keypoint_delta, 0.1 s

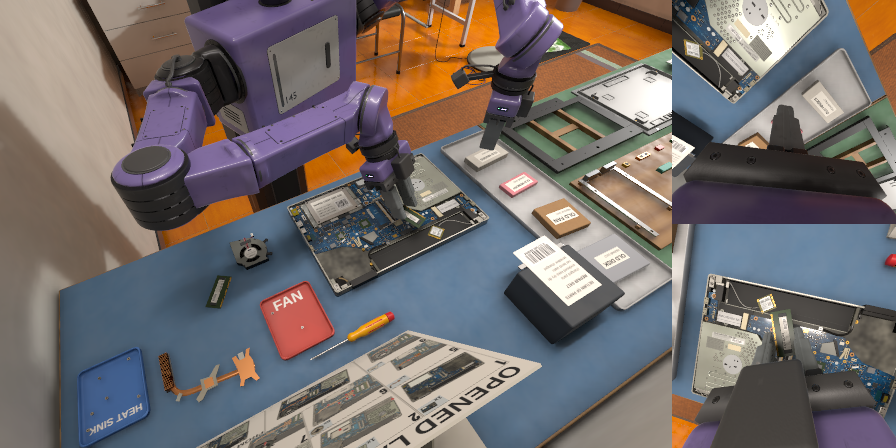R 112 522 454, 37 89 -26, -64 4 -77, 29. L 293 468 575, 0 100 0, 40 0 92, 0. Base. Camera 1390, -3 78 62, 100 4 0

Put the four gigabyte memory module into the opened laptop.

R459511547494489449480492479 L500500500 B500500500
